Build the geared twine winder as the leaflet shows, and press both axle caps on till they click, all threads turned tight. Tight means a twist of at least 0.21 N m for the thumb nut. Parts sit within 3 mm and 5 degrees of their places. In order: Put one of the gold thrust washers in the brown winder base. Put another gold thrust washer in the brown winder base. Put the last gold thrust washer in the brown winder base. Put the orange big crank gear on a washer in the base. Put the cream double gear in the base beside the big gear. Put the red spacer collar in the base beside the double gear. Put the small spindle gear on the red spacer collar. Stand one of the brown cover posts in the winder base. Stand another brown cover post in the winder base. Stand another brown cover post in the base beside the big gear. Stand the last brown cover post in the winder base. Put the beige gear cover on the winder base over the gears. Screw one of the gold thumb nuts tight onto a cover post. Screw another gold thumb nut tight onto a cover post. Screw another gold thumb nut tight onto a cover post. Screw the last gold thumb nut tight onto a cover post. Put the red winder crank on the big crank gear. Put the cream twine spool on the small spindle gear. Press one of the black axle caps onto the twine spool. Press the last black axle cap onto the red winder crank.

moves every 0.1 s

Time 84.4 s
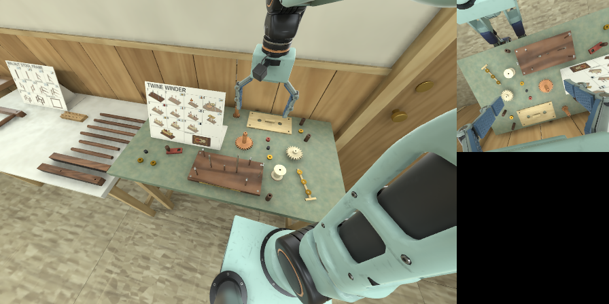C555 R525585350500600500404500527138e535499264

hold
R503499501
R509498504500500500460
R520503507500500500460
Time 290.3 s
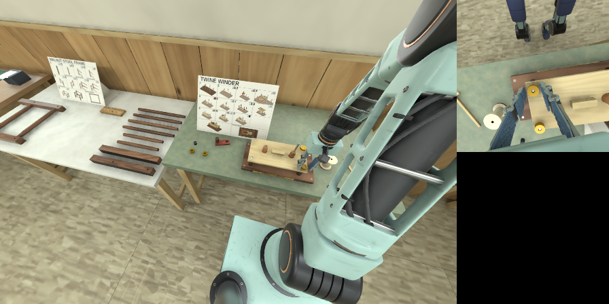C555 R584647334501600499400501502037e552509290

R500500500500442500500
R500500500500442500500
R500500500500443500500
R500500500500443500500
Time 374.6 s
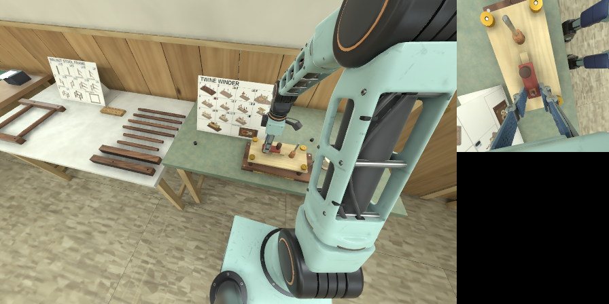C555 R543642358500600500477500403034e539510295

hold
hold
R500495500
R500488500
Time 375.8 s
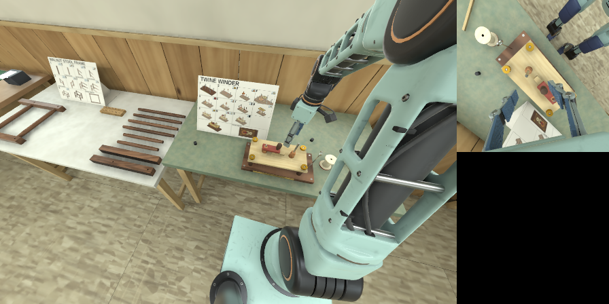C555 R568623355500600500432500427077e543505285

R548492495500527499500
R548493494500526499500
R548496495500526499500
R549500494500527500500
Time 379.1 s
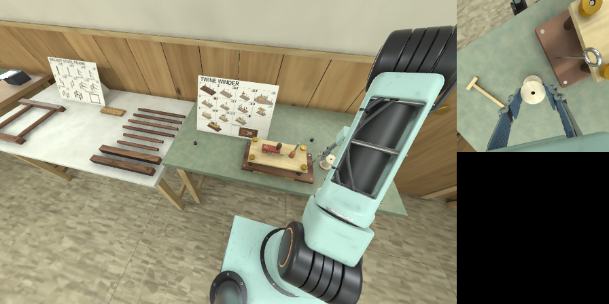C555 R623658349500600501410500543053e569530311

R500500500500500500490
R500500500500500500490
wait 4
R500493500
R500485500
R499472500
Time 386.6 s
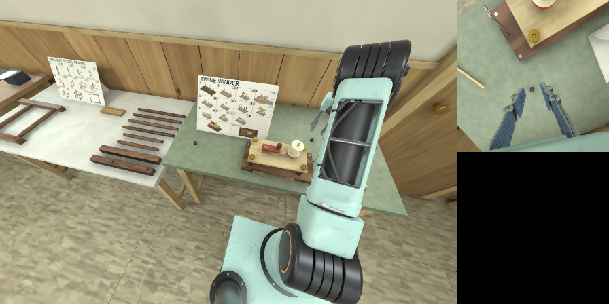C555 R613644385499600499411500546039e563540321

R519537518501499500500
R512532511501499500500e510529511
R506524506
R501515503
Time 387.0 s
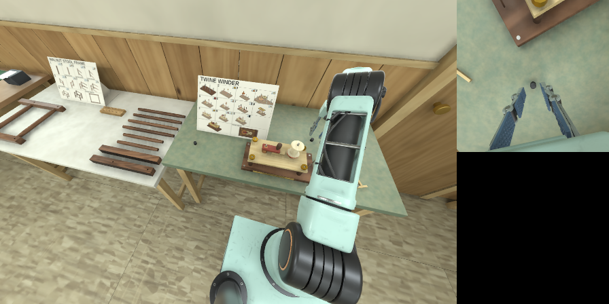C555 R619658390499600500410499544039e569554327

R500506501
hold
R500500500
hold
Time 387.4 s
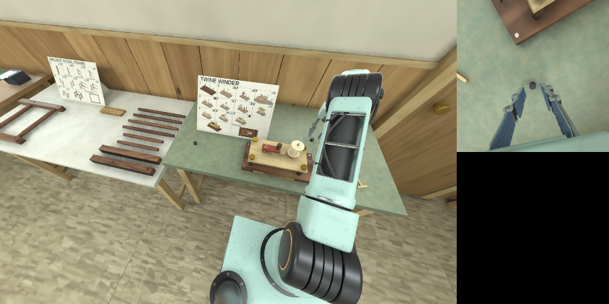C555 R619660390499600501410499544039e569554327

hold
R500503500
R500508500500500499500
R500513500
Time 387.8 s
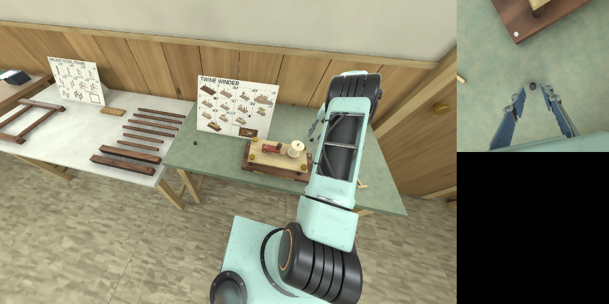C555 R619662391500600501410500544039e569555327

R500515500
R501513500
R500508500
R500503501
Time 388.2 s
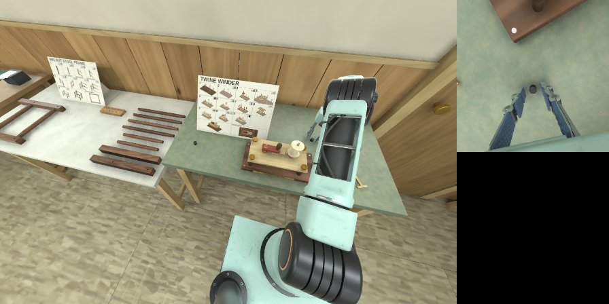C555 R619666391500600501410500544039e570558328

R500502500
R500501500
hold
R500500500500500500460
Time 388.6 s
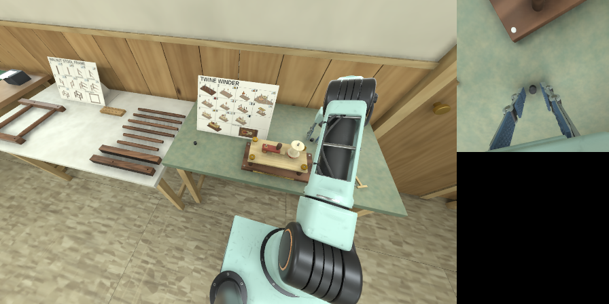C555 R619667391500600501410500544039e570558328

hold
R500500500
hold
hold
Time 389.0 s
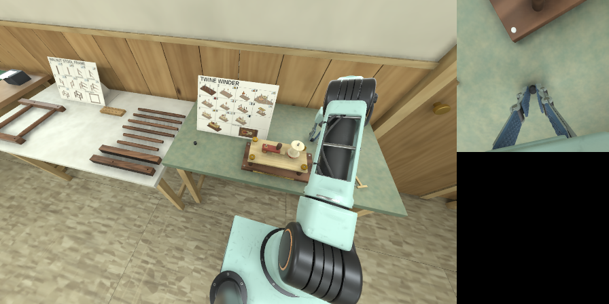C555 R619667391500600501410500544017e570558328

hold
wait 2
R500493500
R499483499
R494470495500499500500
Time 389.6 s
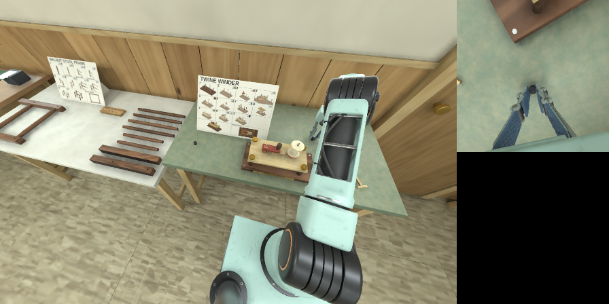C555 R619663390500600501410500544017e569556328

R488461490
R481456483
R476458478499499500500
R473462475
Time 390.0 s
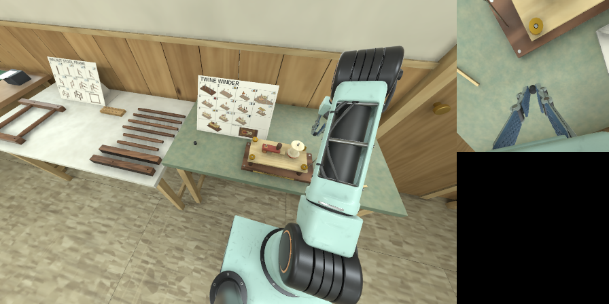C555 R611646384501600502410500543017e562538321

R470464474
R467466472499499501500
R467469471
R467472470498499501500e475469470
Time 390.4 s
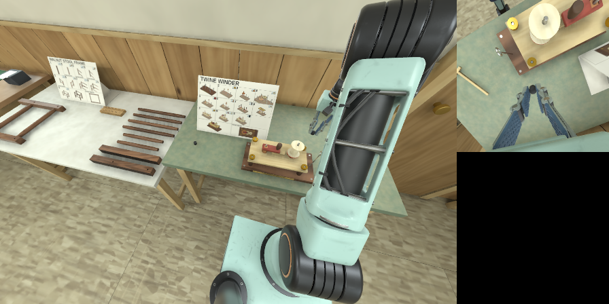C555 R597631372501600502409500542017e551520307

R466473469
R464475469499499500500
R464478469499499500500
R469484472
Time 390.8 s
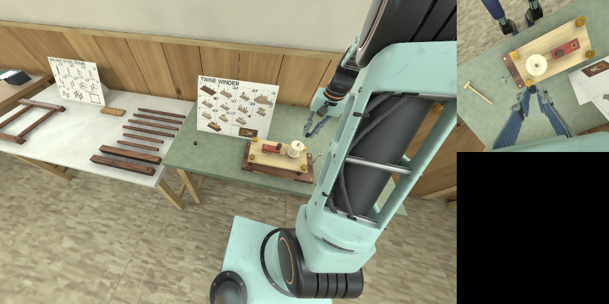C555 R582620358501600502409500540017e542508291

R473489477
R482497485499499501500
R490503492
R496505497
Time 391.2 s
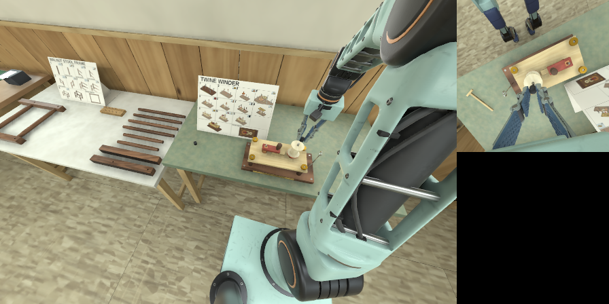C555 R574618351500600501408500539017e540504282

R499503499
hold
R500501500
hold
hold
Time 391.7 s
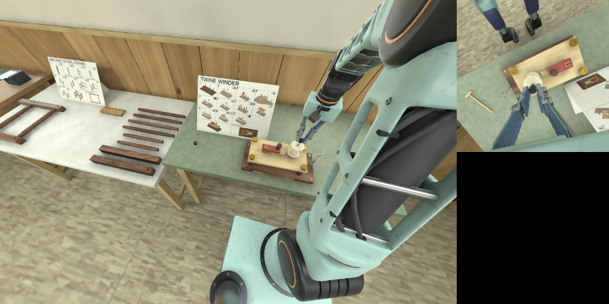C555 R573619350500600500408500540017e539504283

hold
R500503500
R500505501
R501507501
R501509500
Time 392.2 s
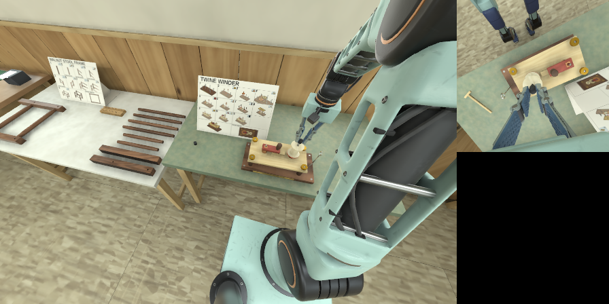C555 R574621351500600500408500540017e540505284

R500510500500501500500
R500510500
R500510500
R500508500
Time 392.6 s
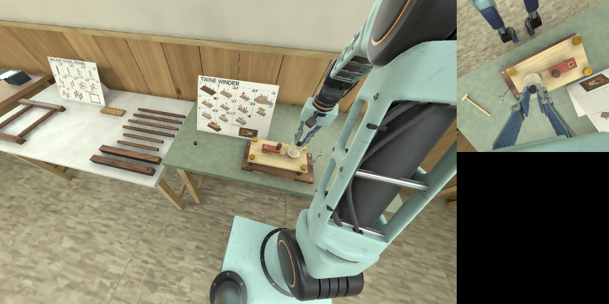C555 R574625351500600500409500540017e540506286

R500506500
hold
hold
R501502500
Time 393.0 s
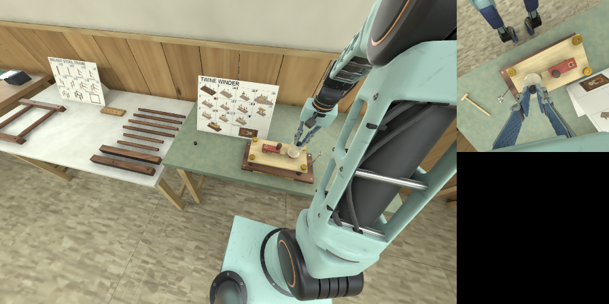C555 R574625351500600501409500540017e540506286

R501498500
R501497500
hold
hold
R501497500500500500511
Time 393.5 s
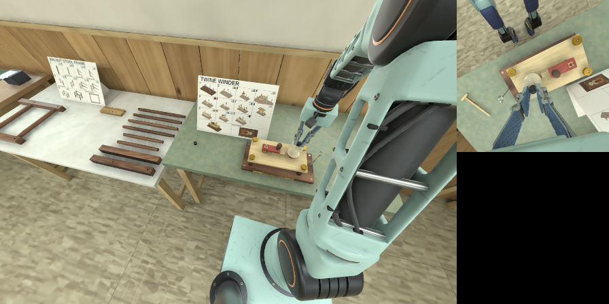C555 R574625350500600500408500540017e540506286

hold
hold
hold
R499496500
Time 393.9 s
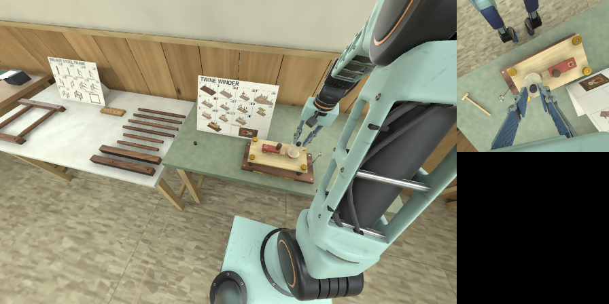C555 R574624351500600500408500540028e540506286

R499489500
R498482500
R496478501
R486481504499498500512
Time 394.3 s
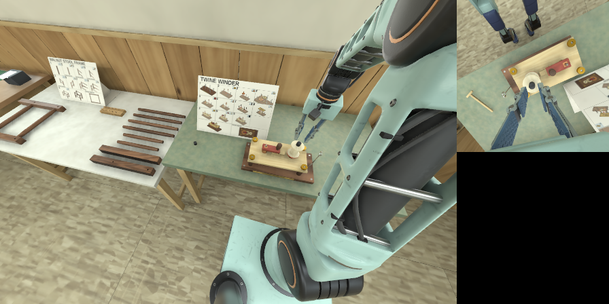C555 R572616351500600500408500540028e539504282

R470488509499494500500
R456496512500492500500
R450502513500491500500
R450506513500490500500
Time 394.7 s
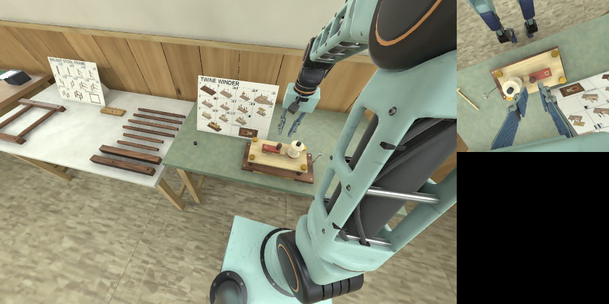C555 R553615356500600500404500528031e536503280

R449509514500490500500
R449510514500491500500
R450511514500490501500
R451513514500490501500e482509514
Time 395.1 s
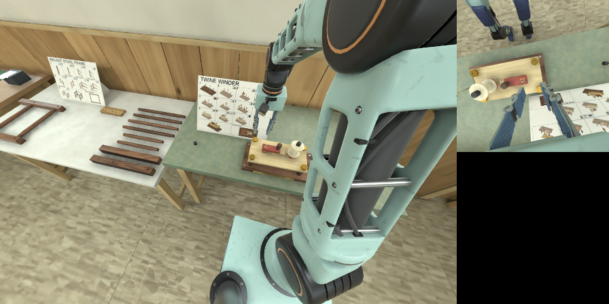C555 R531619362500600499401501513040e530506285

R450514514501490501500
R450514513501491501500
R451515513500491501500
R451516514500490500500
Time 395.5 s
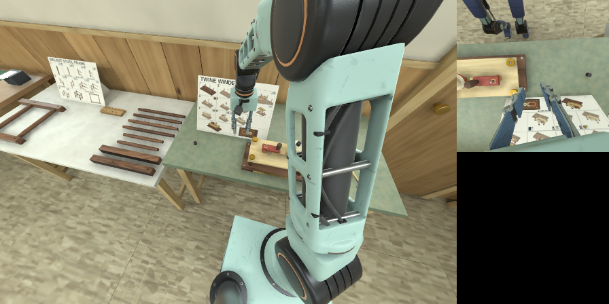C555 R509626368500600499400500499040e521511292

R451517514501490500500
R451517513501490501500
R453518513500491501500
R451520513500490501500
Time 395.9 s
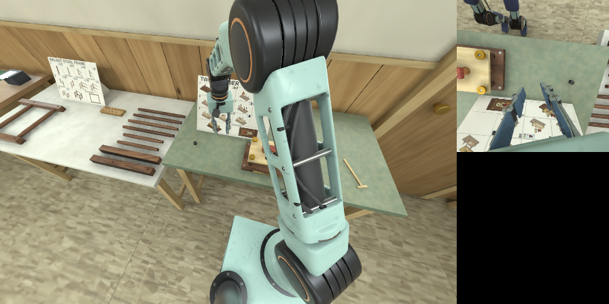C555 R488634374501600499401500484040e512519301

R452521513501490501500
R453522513501490501500
R455523513501491501500
R456525513501491501500
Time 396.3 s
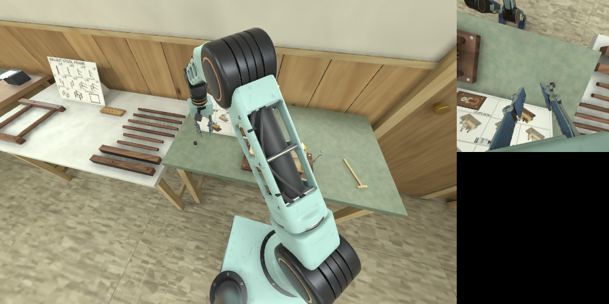C555 R467643379500600499405500470040e502531309

R458527512501490500500e475535514
R462529510501492500500e477535512
R471529508501495501500e483530510
R483523506501497501500
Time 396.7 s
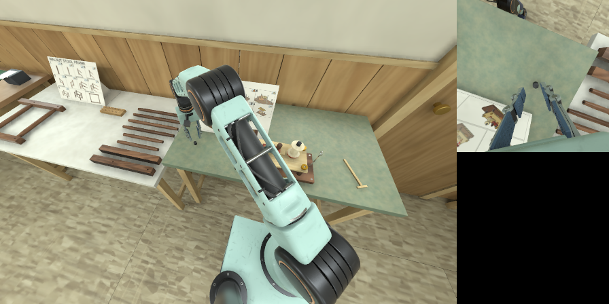C555 R452656383500600499408500460040e492547315

R492516503
R497510501
hold
hold
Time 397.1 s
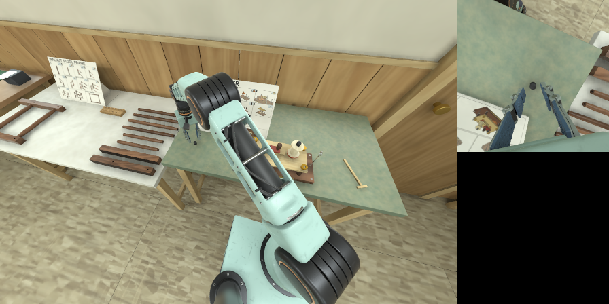C555 R451660384500600500409500460040e491551316

hold
hold
R500504500
R501508500
R501513501
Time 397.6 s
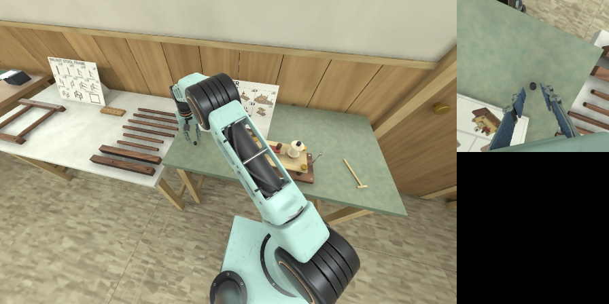C555 R451661384500600500409500460040e491551316

R501515501500500501500
R500513500
R500508500
R500504500
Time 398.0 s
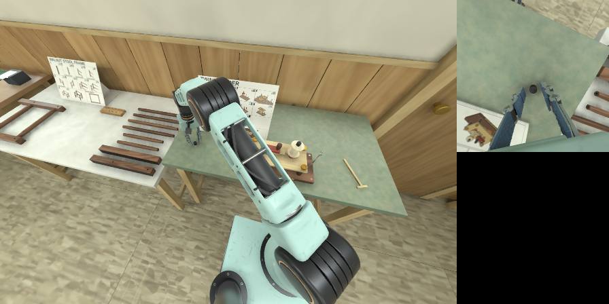C555 R451666384499600500409499460040e490554318

R500502500
hold
R500500500500500500460
hold
